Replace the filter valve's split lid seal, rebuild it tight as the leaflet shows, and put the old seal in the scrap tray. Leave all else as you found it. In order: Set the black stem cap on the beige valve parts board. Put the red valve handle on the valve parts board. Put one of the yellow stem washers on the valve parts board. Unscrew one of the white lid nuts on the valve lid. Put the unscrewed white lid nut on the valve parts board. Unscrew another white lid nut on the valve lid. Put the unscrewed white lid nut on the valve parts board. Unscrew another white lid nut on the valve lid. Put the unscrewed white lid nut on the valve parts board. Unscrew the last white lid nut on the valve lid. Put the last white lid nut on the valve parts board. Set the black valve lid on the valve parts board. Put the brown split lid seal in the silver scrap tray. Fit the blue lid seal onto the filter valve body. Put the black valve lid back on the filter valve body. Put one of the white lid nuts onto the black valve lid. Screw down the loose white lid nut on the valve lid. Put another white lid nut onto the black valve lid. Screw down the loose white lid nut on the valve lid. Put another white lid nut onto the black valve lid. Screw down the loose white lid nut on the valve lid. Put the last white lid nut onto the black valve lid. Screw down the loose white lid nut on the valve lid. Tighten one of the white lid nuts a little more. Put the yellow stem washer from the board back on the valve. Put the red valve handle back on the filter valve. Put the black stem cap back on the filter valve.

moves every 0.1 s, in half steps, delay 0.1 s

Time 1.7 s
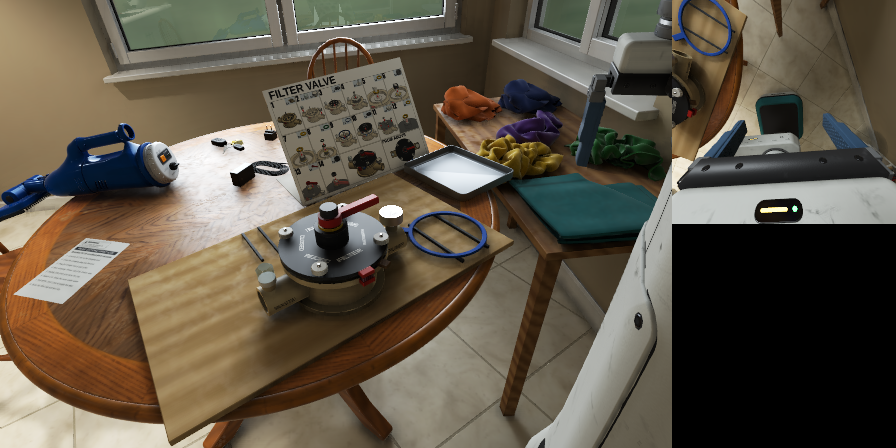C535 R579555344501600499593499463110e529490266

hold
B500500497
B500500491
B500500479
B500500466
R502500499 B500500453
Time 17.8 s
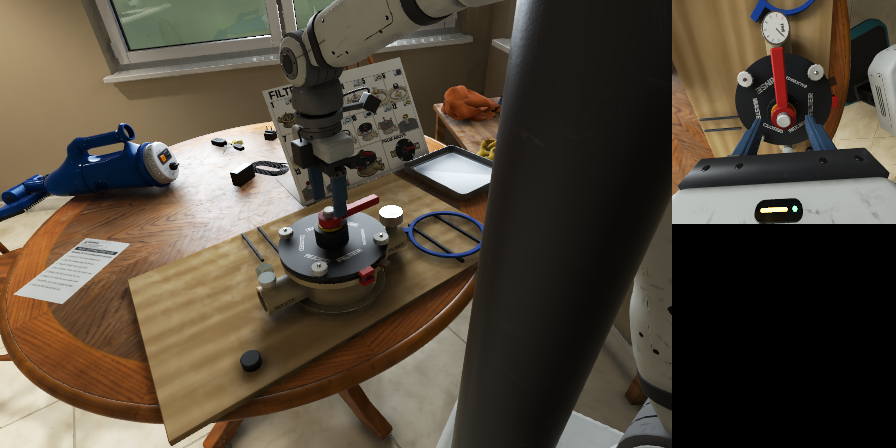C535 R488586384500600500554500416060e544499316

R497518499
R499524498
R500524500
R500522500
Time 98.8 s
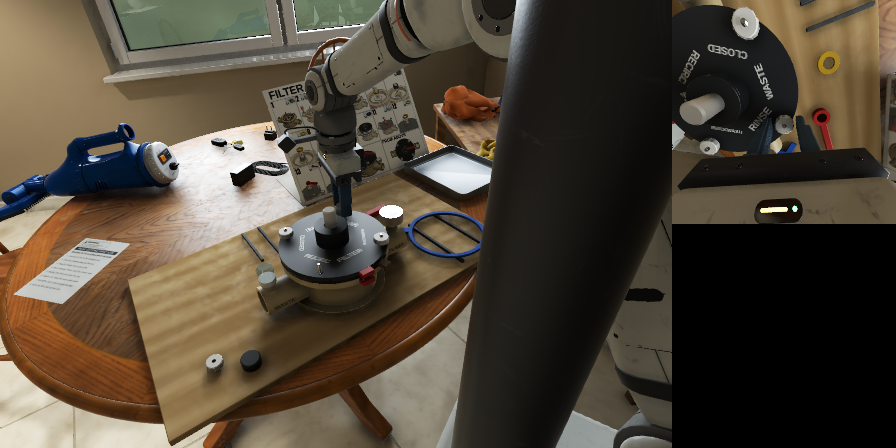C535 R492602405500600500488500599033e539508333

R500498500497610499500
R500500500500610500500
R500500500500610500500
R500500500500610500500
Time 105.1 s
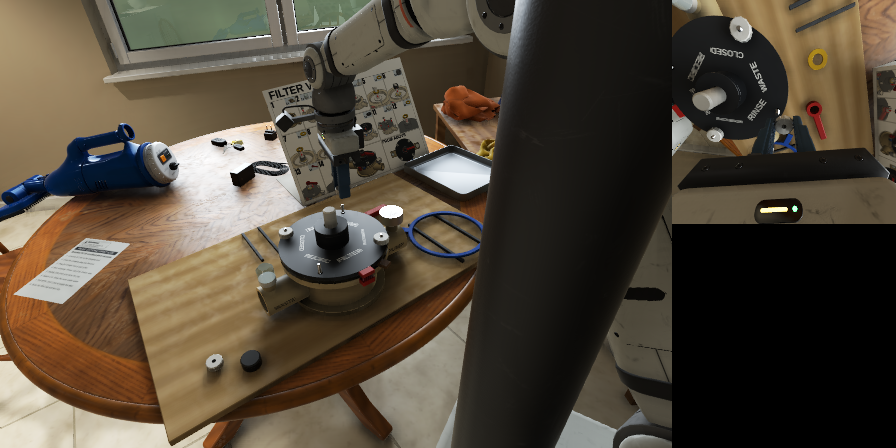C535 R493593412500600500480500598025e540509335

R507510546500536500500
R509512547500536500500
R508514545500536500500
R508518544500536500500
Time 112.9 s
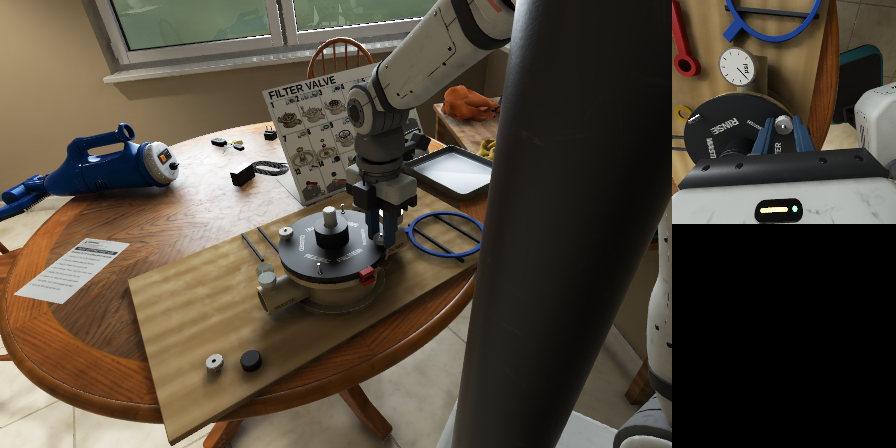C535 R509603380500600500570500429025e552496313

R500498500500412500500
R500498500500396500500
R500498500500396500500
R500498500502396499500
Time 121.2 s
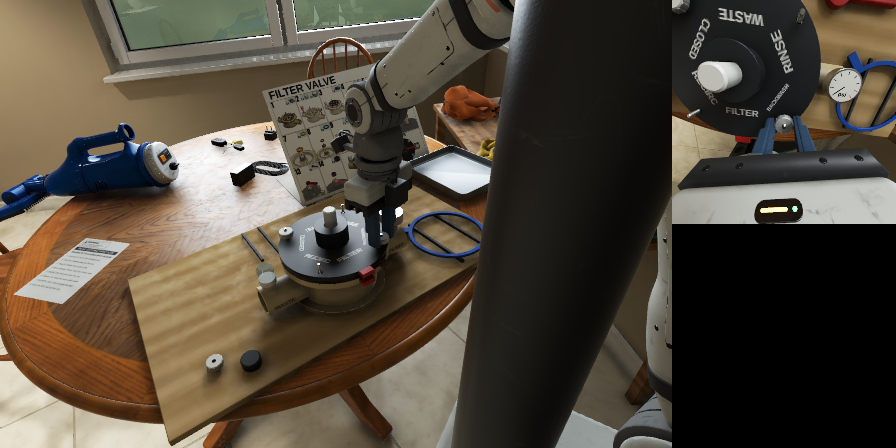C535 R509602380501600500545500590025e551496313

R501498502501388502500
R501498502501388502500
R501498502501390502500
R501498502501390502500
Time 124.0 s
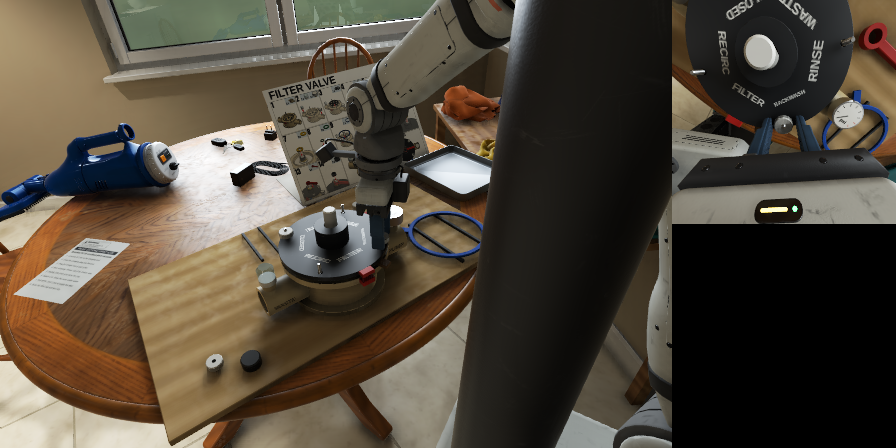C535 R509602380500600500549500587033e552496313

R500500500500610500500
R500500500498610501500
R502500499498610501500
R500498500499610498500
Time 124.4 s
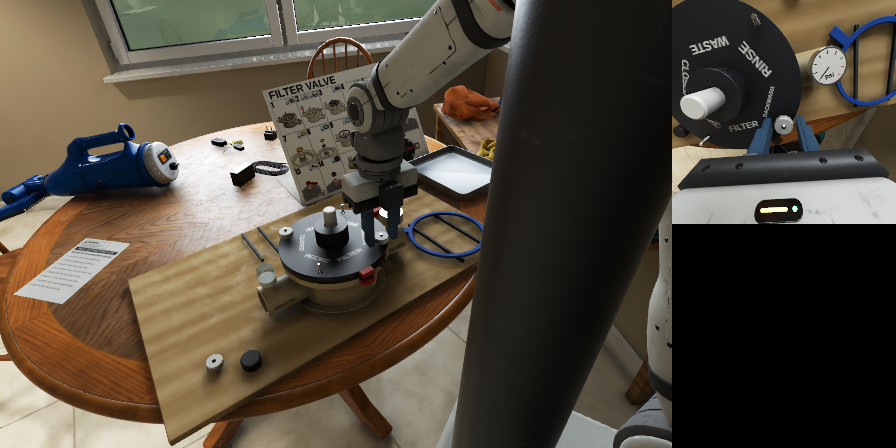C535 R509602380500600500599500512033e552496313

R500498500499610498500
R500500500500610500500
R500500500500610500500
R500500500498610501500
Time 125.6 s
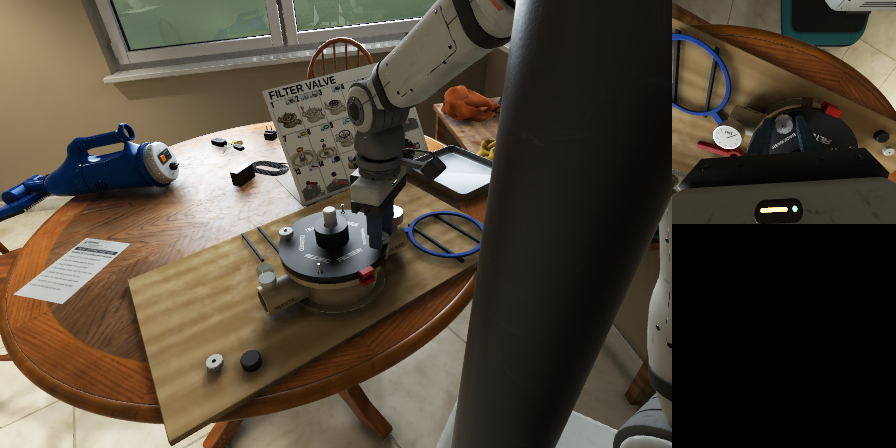C535 R509602380500600500432500427033e552496313

R500500500500522500500
hold
R500500500500500500480
hold
hold
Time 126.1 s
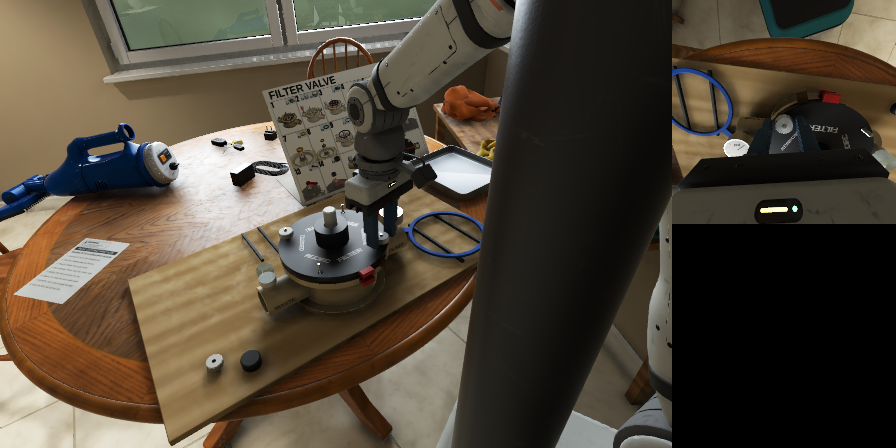C535 R509602380500600500429500430028e552496313

hold
hold
hold
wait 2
R500500500500454500500
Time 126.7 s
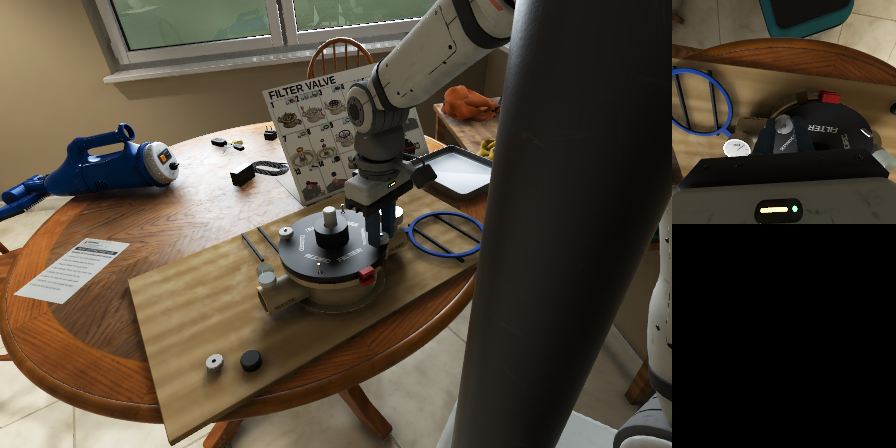C535 R509602380500600500432500426024e552496313

R500500500500408500500
R501500502500390500500
R501500502500390500500
R501500502502390499500
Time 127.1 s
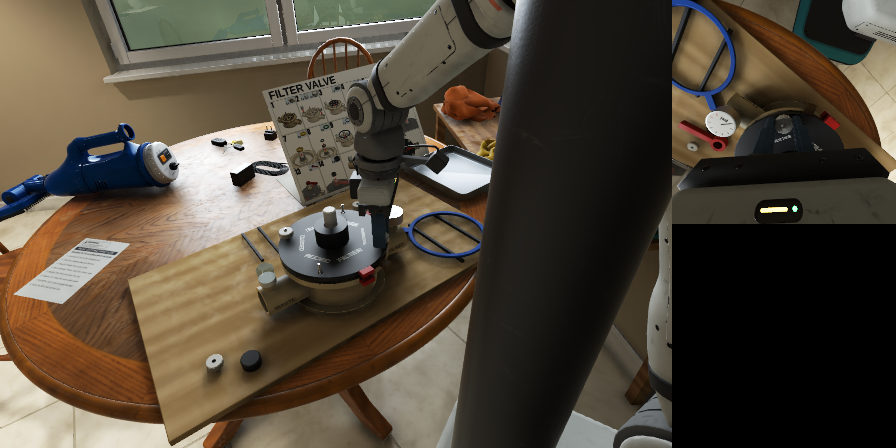C535 R509602380500600500497500400024e552496313

R501500502502390499500
R501500502502390499500
R501500502503390501500
R501500502503388501500
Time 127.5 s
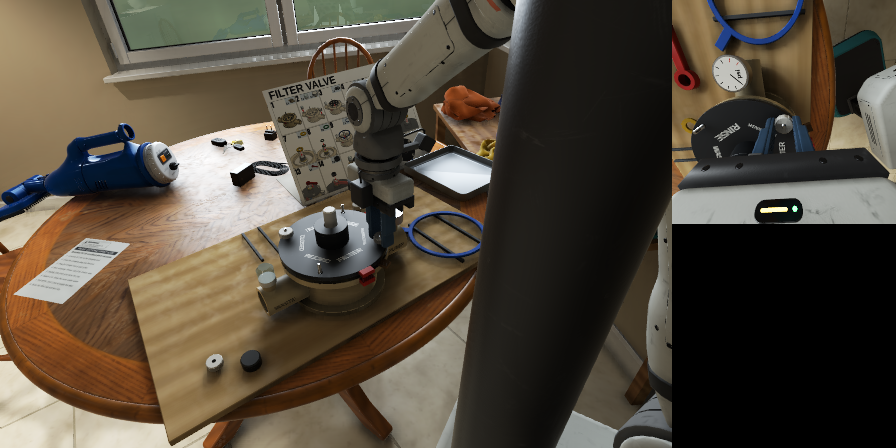C535 R509602380500600499572499430024e551496313

R501500502503388501500
R501500502501390502500
R501500502501390502500
R501500502501390502500
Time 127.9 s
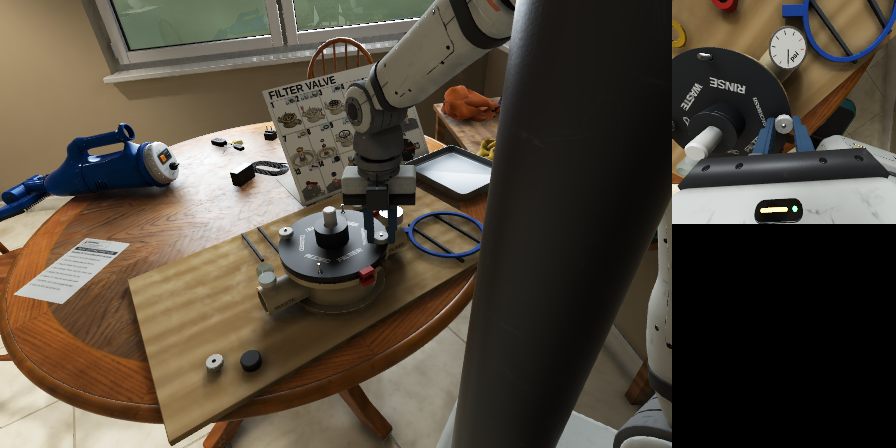C535 R509602380501600499598499517024e551496313

R501500502501390502500
R501500502501390502500
R501500502501390502500
R499500503501390502500
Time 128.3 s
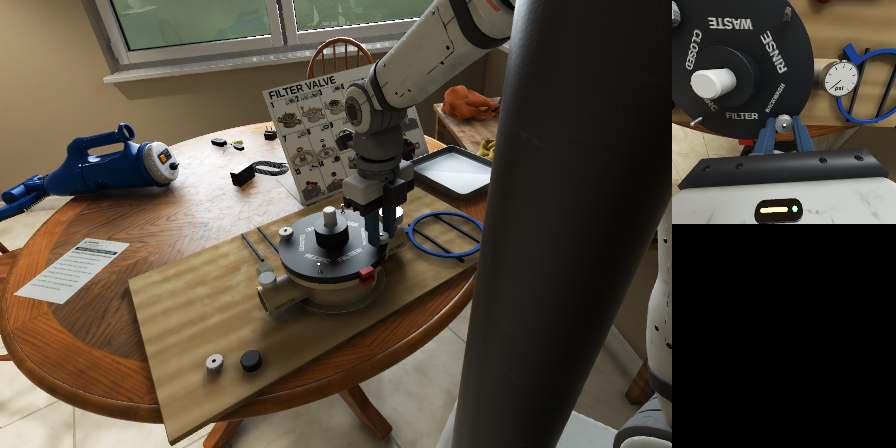C535 R509602380501600500562499578024e551496313

R499500503501388502500
R499500503501388502500
R498500501499390503500
R498500501499390503500
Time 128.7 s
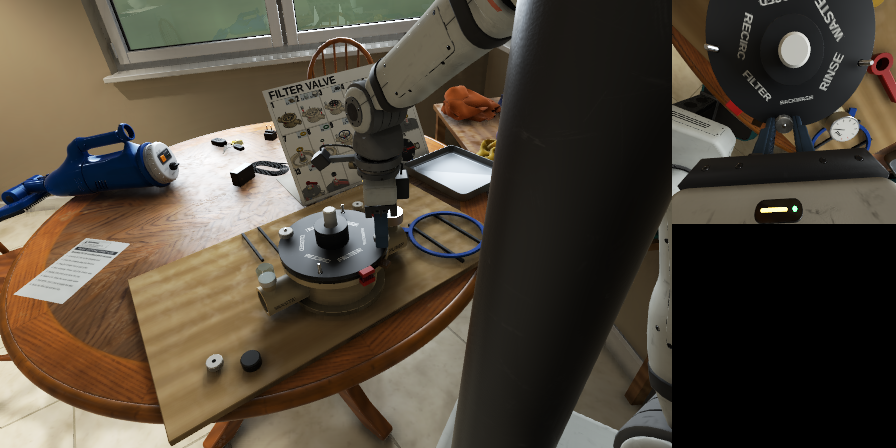C535 R509602380501600500473500596024e551496313

R500500500501390502500
R500500500501390502500
R500500500501390502500
R500500500501390502500
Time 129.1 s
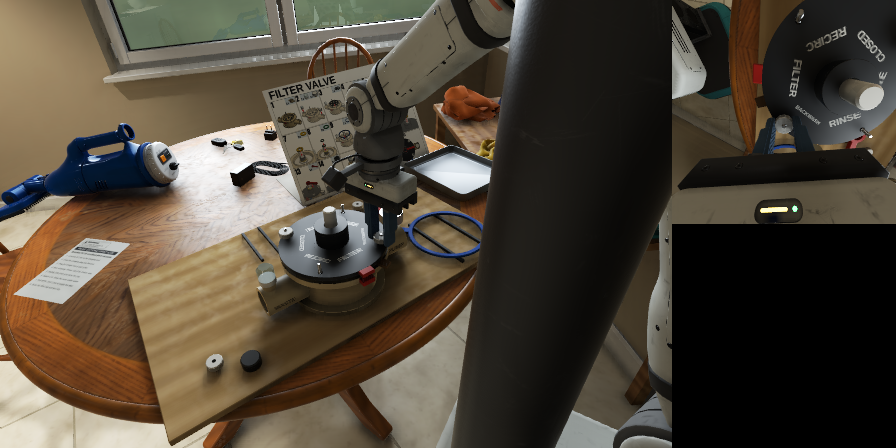C535 R509602380501600500416500554024e552496313

R500500500501390502500
R500500500501388502500
R500500500501396502515
R500500500501436502510
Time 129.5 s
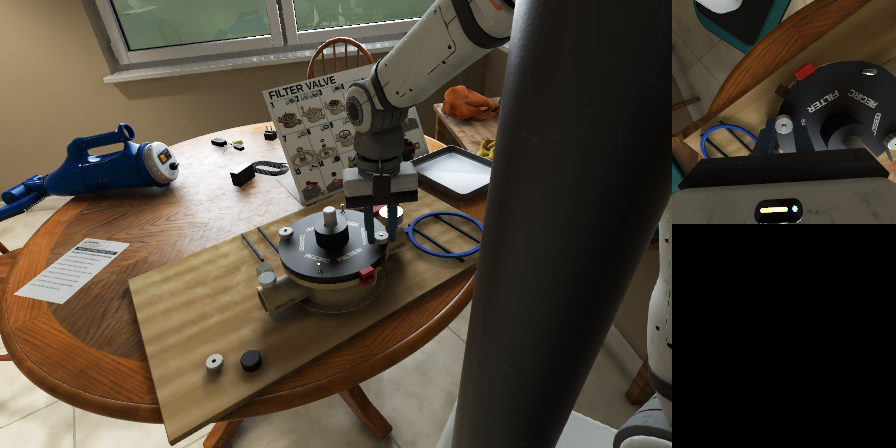C535 R509602380500600500405500470032e552496313

hold
R500498500500496500500
hold
hold
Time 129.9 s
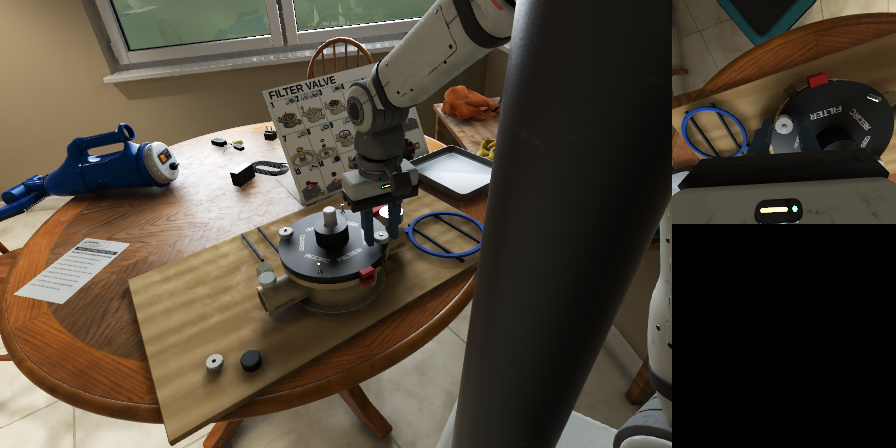C535 R509602380500600500406500465034e552496313

hold
R500500500498548501500
R500500500498594501500
R500500500500610500500
R500500500500610500500
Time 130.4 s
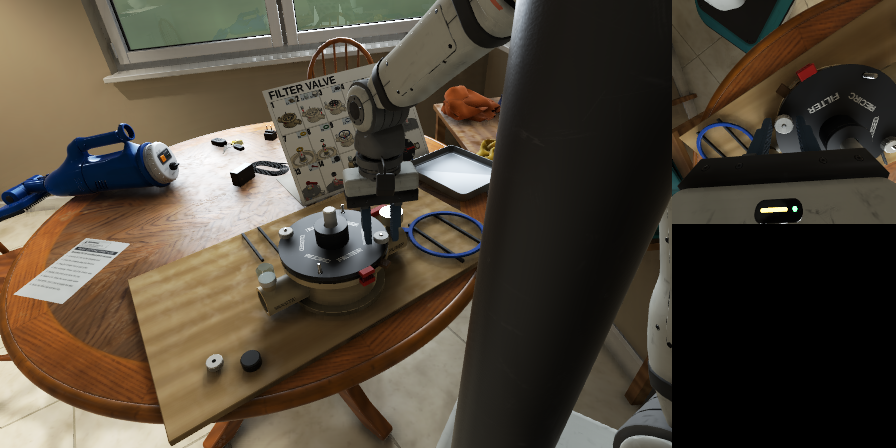C535 R509602380500600500400500510034e552496313

R500500500500610500500
R500500500499610498500
R500500500497610499500
R500500500498610501500
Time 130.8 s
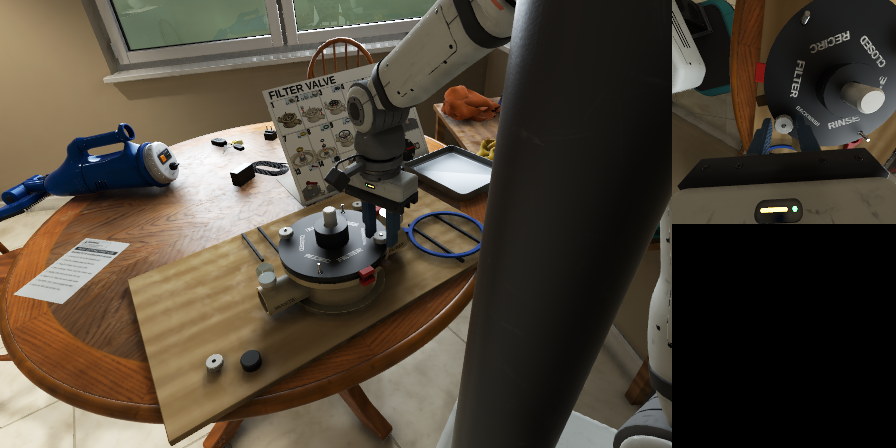C535 R509602380500600500449500586034e552496313

R500500500500610500500
R500498500500610500500
R500500500500610500500
R502500499499610498500
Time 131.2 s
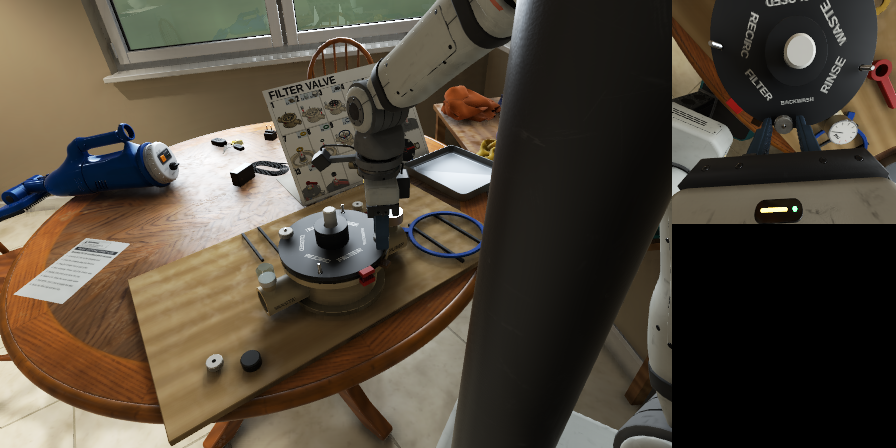C535 R509602380500600500519500598034e552496312

R500500500497610499500
R500500500498610501500
R500500500500612500500
R500498500500612500500
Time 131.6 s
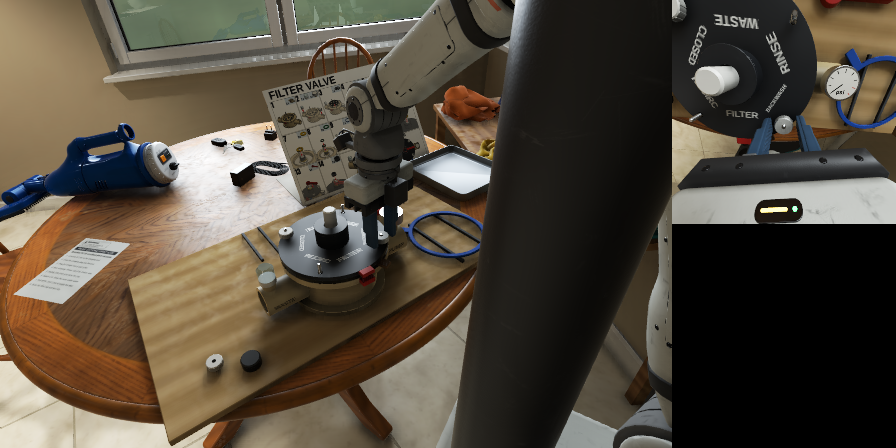C535 R509602380500600500591500542034e552496313

R500498500500610500500
R500500500500610500500
R500500500498610501500
R500500500498610501500
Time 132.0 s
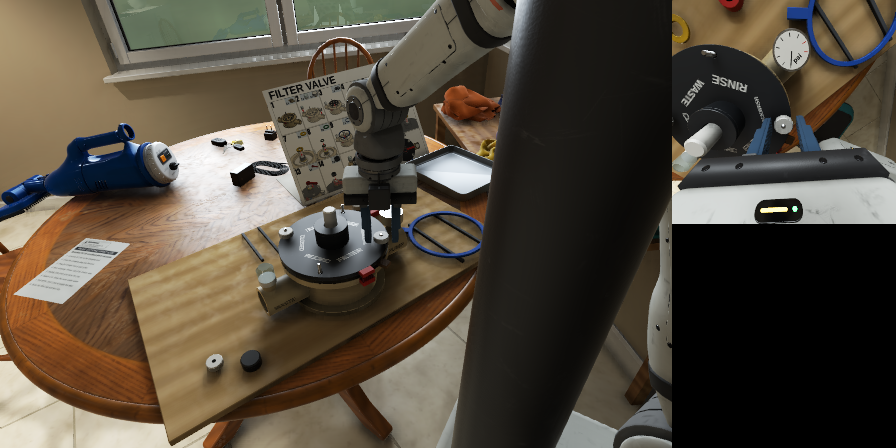C535 R509602380500600500596500471034e552496313

R500500500500610500500
R499500498500610500500
R500500500500610500500
R500500500500610500500
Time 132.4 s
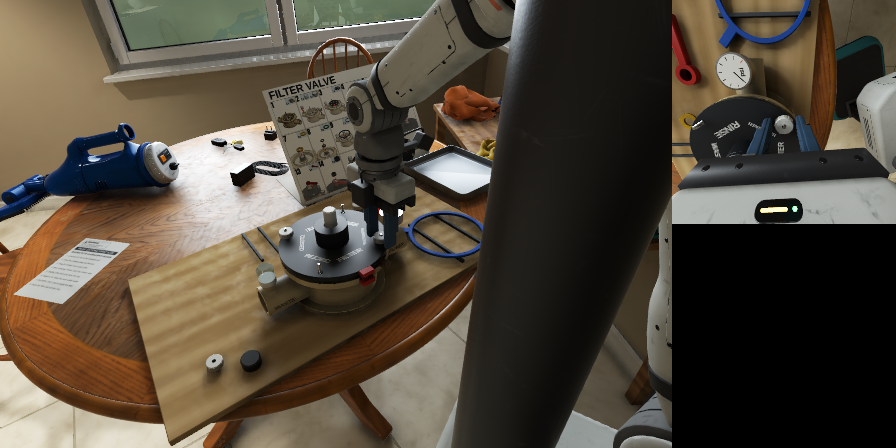C535 R509602380500600500542500409034e552496313

R500500500498610501500
R500498500498610501500
R501498502500610500500
R500500500499602498500
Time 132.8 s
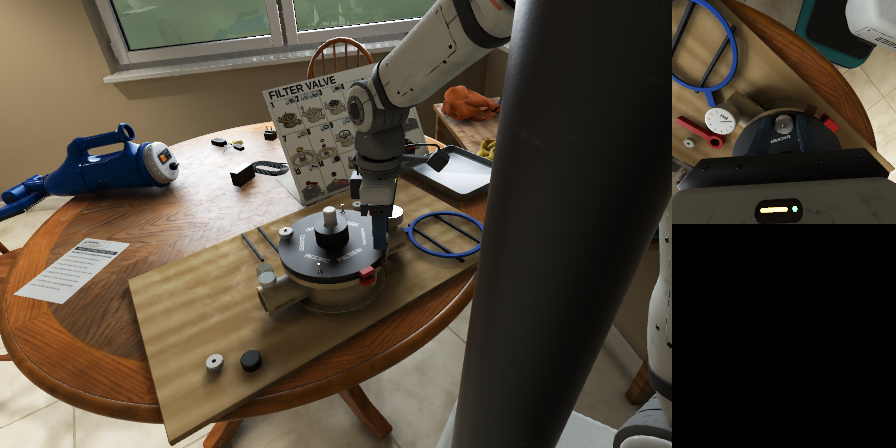C535 R509602380500600500461500408034e552496313

R500500500500564500500
R500500500500524500500
hold
R500500500500500500480
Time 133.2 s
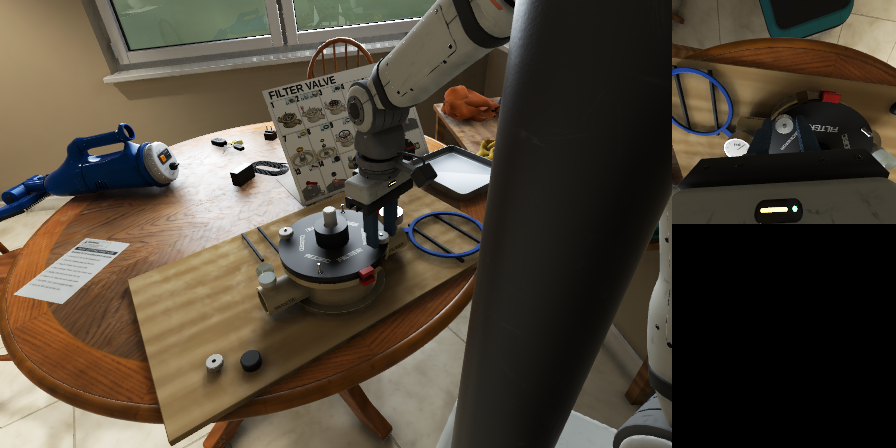C535 R509602380500600500429500430034e552496313

hold
hold
hold
hold
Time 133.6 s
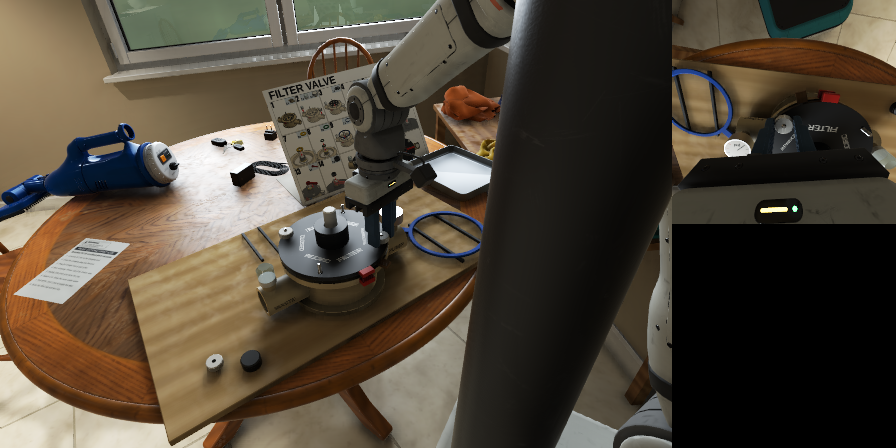C535 R509602380500600500429500430025e552496313

hold
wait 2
R500500500500452500500
R500500500500406500500
R500500500502392499500
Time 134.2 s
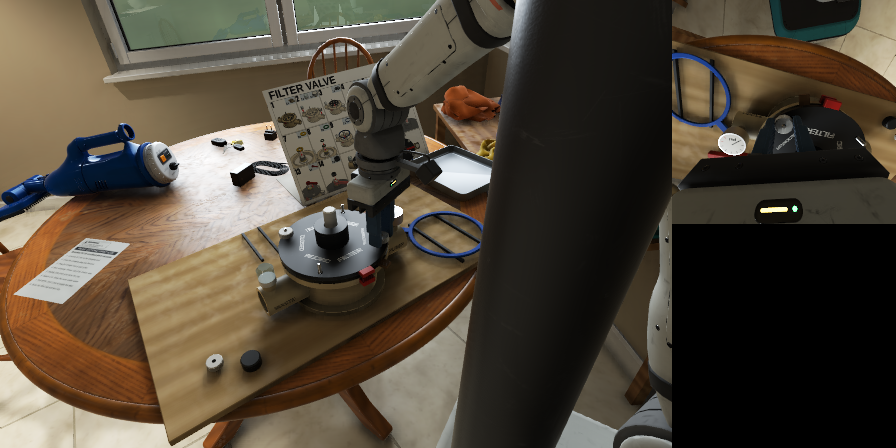C535 R509602380500600499457499410025e552496313

R500500500502390499500
R500500500503390501500
R500500500501390502500
R501500502500390500500
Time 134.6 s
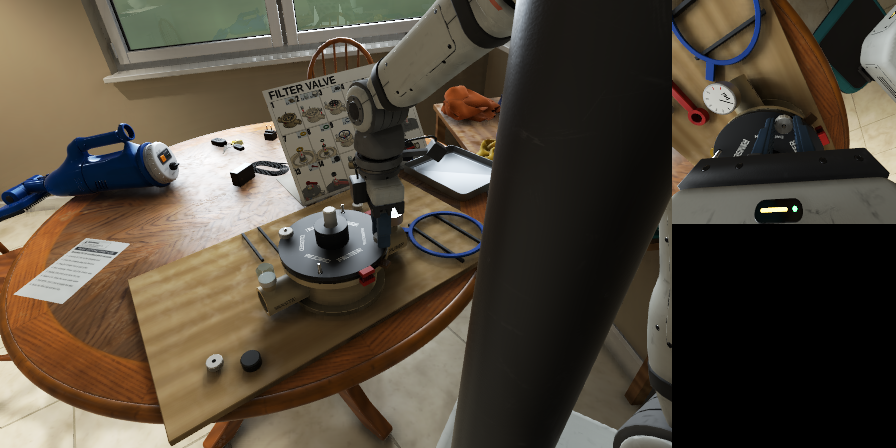C535 R509602380500600499537500407025e552496313

R501500502502388499500
R501500502503388501500
R501500502503390501500
R501500502503390501500
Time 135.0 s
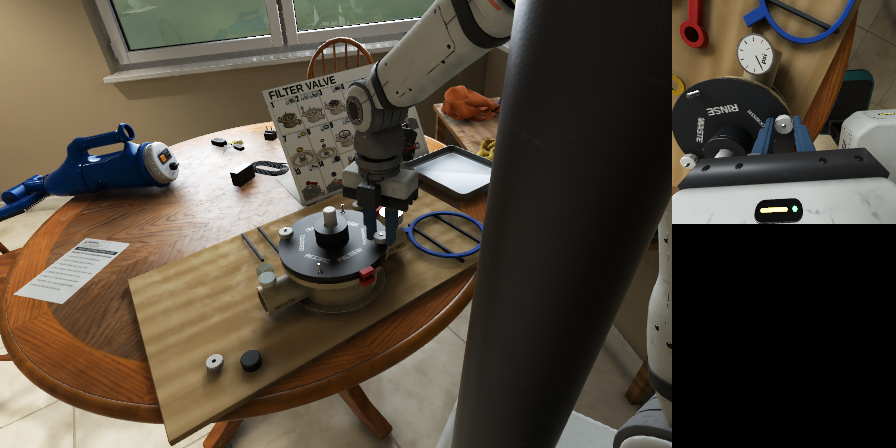C535 R509602380500600500597500476025e552496313

R501500502503390501500
R501500502501390502500
R501500502501390502500
R500500500501390502500
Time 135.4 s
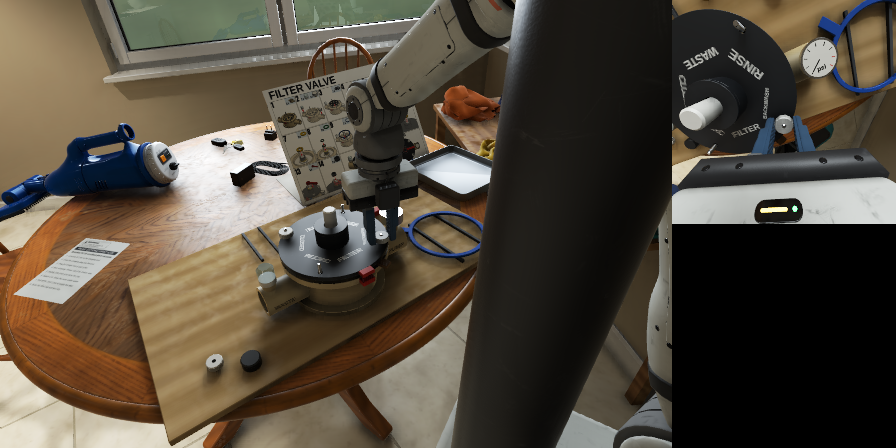C535 R509602380500600500588500547025e552496313

R500500500501390502500
R500500500501390502500
R500500500501390502500
R500500500501388502500
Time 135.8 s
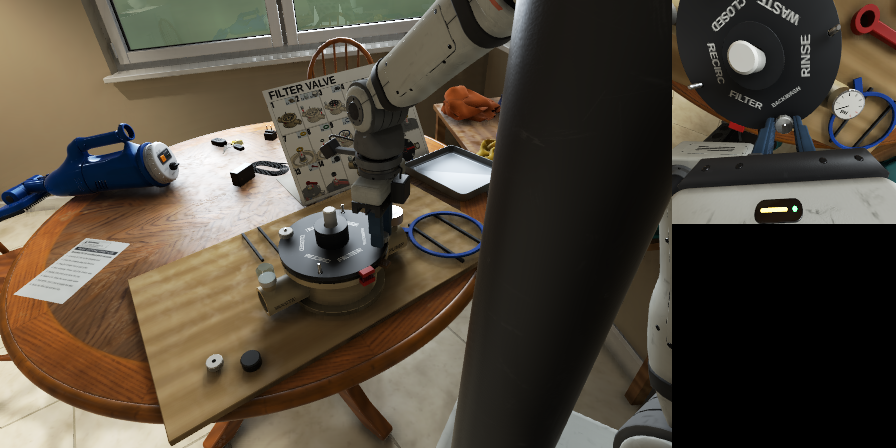C535 R509602380500600500525500597025e552496313

R500500500502388499500
R500500500502390499500
R500500500501390502500
R500500500501390502500
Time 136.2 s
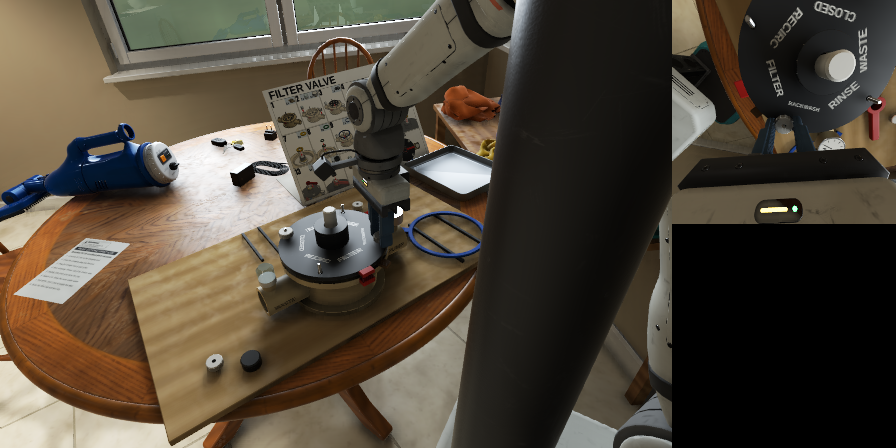C535 R509602380500600500436500577025e552496313

R500500500503390501500
R500500500503390501500
R500500500503388501500
R500500500503388501500
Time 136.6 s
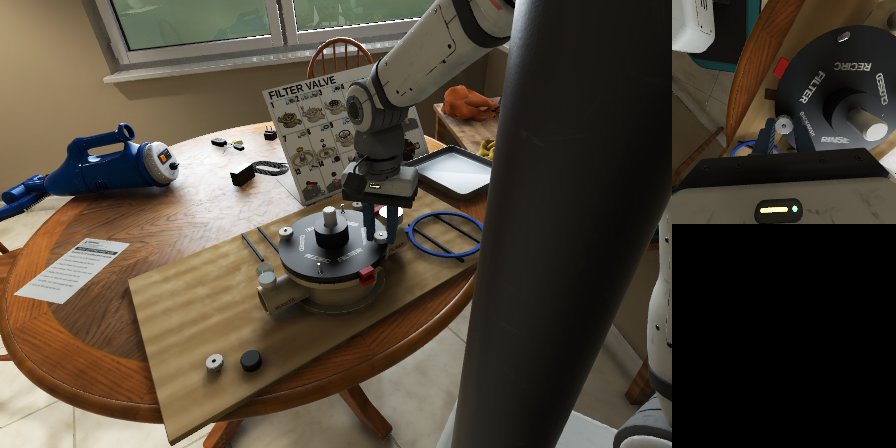C535 R509602380500600500401500515025e552496313

R500500500501398502514
R500500500501436502509
hold
R500498500
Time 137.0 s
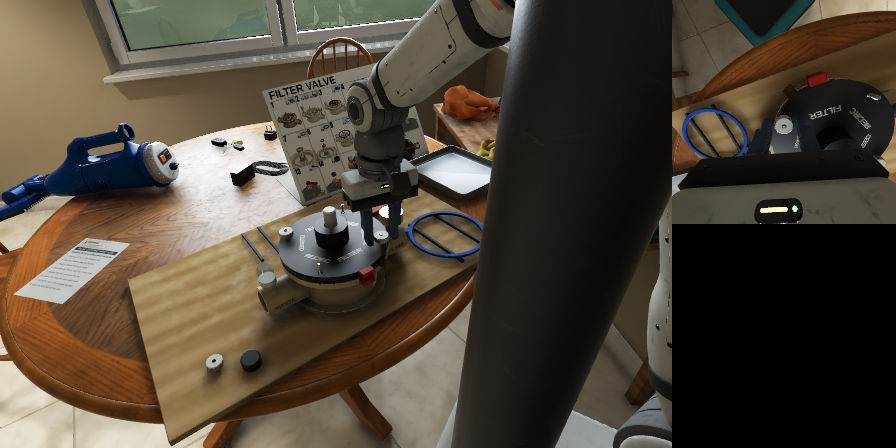C535 R509602380500600500406500466034e552496312

R500498500500500500500
hold
hold
R500500500500548500500
R500500500500594500500
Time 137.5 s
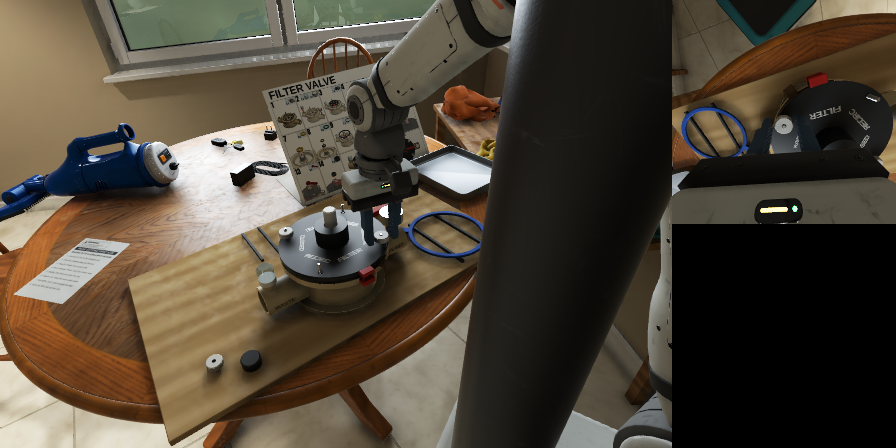C535 R509602380500600500402500479034e552496312

R500500500498608501500
R500500500498610501500
R501500502499610498500
R500500500499610498500
